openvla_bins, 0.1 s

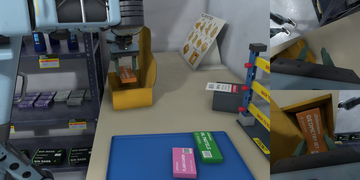R -38 -76 1024, 4 92 40, -98 11 -16, 58. L -92 -160 1175, -10 88 46, 54 -34 77, 44. Base. Camera 454, -5 -92 -40

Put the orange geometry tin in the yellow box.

128 133 130 128 128 128 127 128 128 128 128 128 128 101 128 128 128
